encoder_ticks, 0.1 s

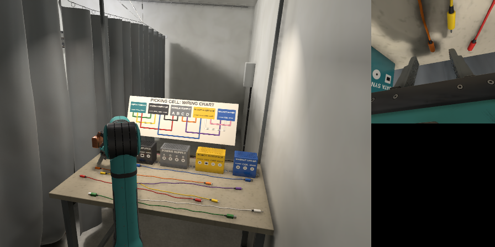R joints -17 0 111 32 59 -78, 625 281 66, 7 50 -86, -99 15 1, 60. Base. Camera -642 -194 721, 95 -1 -31, 0 -100 3
1852,2044,3313,2411,2722,1158,60,0,0,2048

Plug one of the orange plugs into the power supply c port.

1850,2047,3311,2408,2719,1161,60,0,0,2048
